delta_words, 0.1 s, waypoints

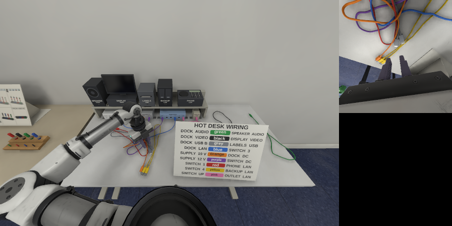R -126 547 338, 17 97 -17, 71 0 70, 23. Base. Head 0 43. Camera 653, 0 68 73, 100 0 0

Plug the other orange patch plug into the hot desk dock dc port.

R left 12 down 1 near 51 cw 25 B500500500 E496500
